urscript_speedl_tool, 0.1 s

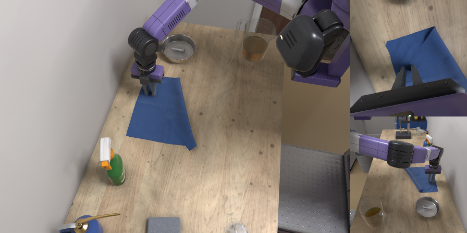R -107 931 678, 0 100 0, 97 0 -25, 18. Camera 950, -1 86 52, 100 1 0

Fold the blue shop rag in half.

speedl(in_tool([-0.006, 0.001, -0.016, 0.00, 0.00, 0.00]), a=5)
rq_move(214)
